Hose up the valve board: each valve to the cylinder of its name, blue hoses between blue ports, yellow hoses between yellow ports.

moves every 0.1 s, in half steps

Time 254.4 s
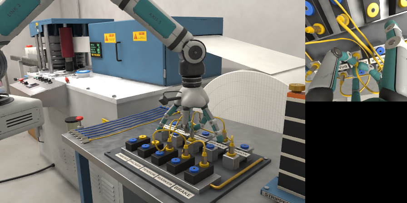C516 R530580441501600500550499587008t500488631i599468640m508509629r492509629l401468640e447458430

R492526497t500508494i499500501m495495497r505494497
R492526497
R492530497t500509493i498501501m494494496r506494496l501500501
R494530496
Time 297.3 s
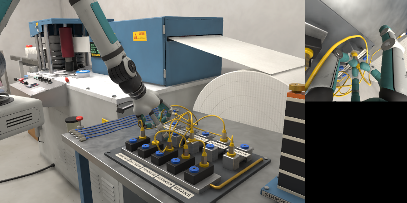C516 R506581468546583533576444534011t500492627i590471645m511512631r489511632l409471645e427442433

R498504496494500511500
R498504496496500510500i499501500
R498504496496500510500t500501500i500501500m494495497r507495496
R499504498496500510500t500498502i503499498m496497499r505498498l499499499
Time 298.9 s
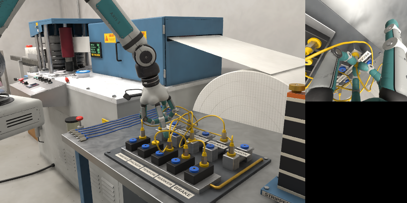C516 R506580468518598512589478540010t500488631i600468640m508509630r491511632l399467639e429444437

R498496501481502521500t500505497i499500500m496498499r505495496l502500501
R500496500483500522500t500505496i498501501m496497498r506494495l504501503
R499496498487500521500t500506496i498501501l505502503
R497496499493500514500t500507495i495502503m495496497r506493494
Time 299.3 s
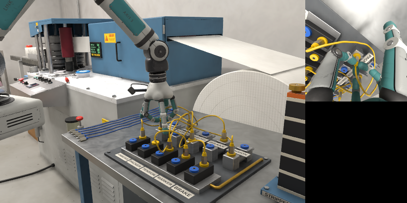C516 R506580468503600501591497541009t500488631i597469641m508509630r491511632l403469642e433448440

R497498499i495502503
Ri495501503m495495496l504501502
Ri496501502r507492494l505501502
hold
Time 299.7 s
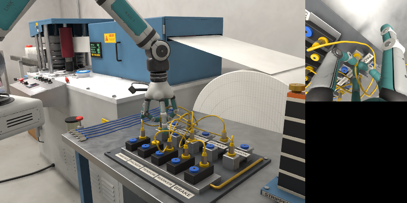C516 R506579468502600501591498541008t500489631i592470644m508508631r491511633l408470644e434449441

R497498499499500503500t500509493i499500500m494494494r508491492l501500501
R498500501t500510492i502499499r508491491l498499499
R499502503499500503500i503499498m493493493r508490491l497499498
R498504501t500510491i503499498r509490490l497499498
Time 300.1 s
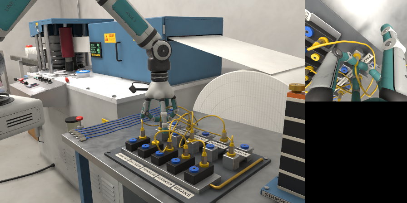C516 R506579468500600500591500541008t500489631i593470643m508509631r491511633l407470643e435449441

R497508499t500511491m492492492r509489490
R497514499r509489489l499500500
R497518499
R495524498t500512490m492491491r510488488l501501501
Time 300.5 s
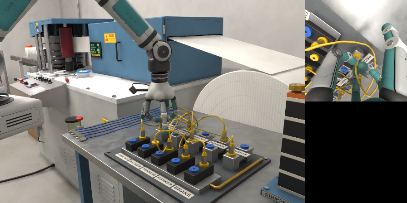C516 R506580468500600500591500541008t500489631i594469642m508509631r491511633l406469643e435450441

R495524498i499501501m491490490
R495524498
R494524496t500513490i498501501r511487488l502501501
hold
Rt500514489i498501501m490489490r511486487l503501501
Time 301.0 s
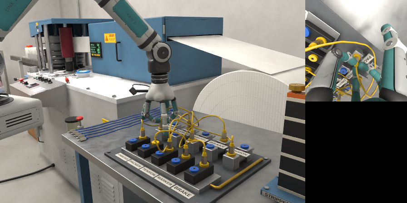C516 R507581469501600500591499541009t500489630i592470644m508509630r491511632l409471644e436450442

hold
Ri498500501m490488490l502500501
R495516498
R497506497
R497500497500500500500
R497498497i499501501l501501500
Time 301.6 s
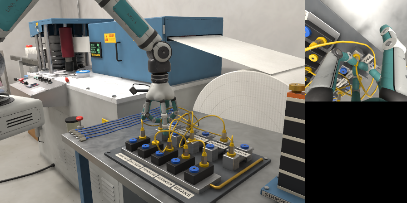C516 R507581469501600500591499541008t500490631i590470644m508509631r491511633l410470645e435450441

R497496497t500507495i499500500m495494495r506493494
Rt500500499i501500500m500500499r500500499l499500500
Rt500499499i501500500l499499500
Rt500498499m501501499r499501499
hold
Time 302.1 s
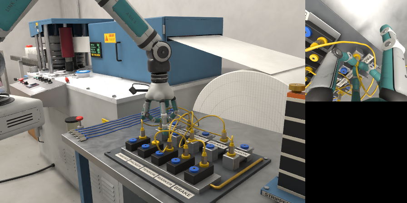C516 R506580468501600500591500541010t500489630i591470645m509510631r490512633l409470645e435449441

Rt500497500m501501499r499501499
Rt500494501i502499498m503505500r497504500l497499498
Rt500490502i511496493m505508501r495507500l488496493
Rt500487502i513496492m507511502r494509500l487496492
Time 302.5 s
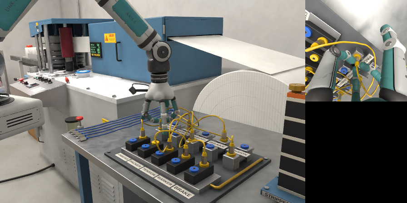C516 R506580468501600500591500541020t500483631i593470643m511514631r488515632l407469643e435449441

Rt500487501i516495490m507511501r494510500l485496490
Rt500487503i513496490m507511504r494510503l488497491
Rm505507503l490497492
Ri505498495
